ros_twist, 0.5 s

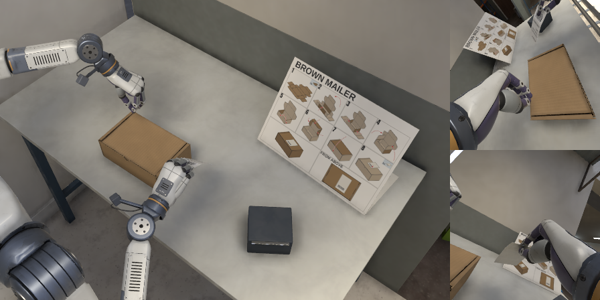R 532 -113 183, 87 17 -46, 47 0 88, 0, tips 16 41 124, 19 51 126, 6 45 63, -10 43 56, -22 42 51. L 609 170 153, 0 0 -100, -38 93 0, 0, tips 15 -42 124, 24 -50 125, 6 -50 125, -10 -41 60, -22 -40 55. Base. Camera -1 -675 1219, 48 38 -79, 63 -78 0

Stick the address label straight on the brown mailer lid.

right_twist: {linear: {x: 0.015, y: 0.210, z: -0.006}, angular: {x: 0.04, y: 0.01, z: -0.26}}
right_gripper: {position: 0.000}
right_thumb: {thumb_x: 0.003, thumb_y: 0.000, thumb_z: 0.000}
right_index: {index_x: 0.000, index_y: 0.000, index_z: 0.000}
right_middle: {middle_x: 0.000, middle_y: 0.000, middle_z: 0.000}
right_ring: {ring_x: 0.000, ring_y: 0.000, ring_z: 0.000}
right_little: {little_x: 0.000, little_y: 0.000, little_z: 0.000}
left_twist: {linear: {x: 0.000, y: 0.000, z: 0.000}, angular: {x: 0.00, y: 0.00, z: 0.00}}
left_gripper: {position: 0.000}
left_thumb: {thumb_x: 0.000, thumb_y: 0.000, thumb_z: 0.000}
left_index: {index_x: 0.000, index_y: 0.000, index_z: 0.000}
left_middle: {middle_x: 0.000, middle_y: 0.000, middle_z: 0.000}
left_ring: {ring_x: 0.000, ring_y: 0.000, ring_z: 0.000}
left_little: {little_x: 0.000, little_y: 0.000, little_z: 0.000}
cmd_vel: {linear: {x: 0.000, y: 0.000}, angular: {z: 0.000}}
